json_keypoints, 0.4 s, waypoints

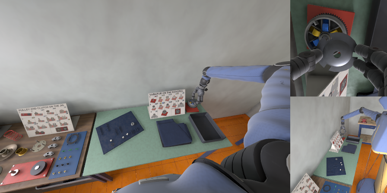R 698 -788 949, -1 2 -100, -99 15 2, 58, tips 0 -41 176, 15 39 178, -15 39 178. Base. Camera 134 -35 1736, 69 -21 -69, -29 -96 -1
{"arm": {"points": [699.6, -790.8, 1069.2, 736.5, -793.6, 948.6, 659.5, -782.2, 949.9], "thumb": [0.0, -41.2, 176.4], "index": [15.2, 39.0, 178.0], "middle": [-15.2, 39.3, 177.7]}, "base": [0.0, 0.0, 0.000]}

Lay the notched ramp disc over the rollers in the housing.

{"arm": {"points": [725.4, -812.8, 1058.4, 755.1, -814.7, 937.9, 692.6, -805.7, 938.9], "thumb": [0.0, -32.5, 174.9], "index": [15.2, 32.0, 176.8], "middle": [-15.2, 32.3, 176.6]}, "base": [-0.1, 0.0, -0.001]}
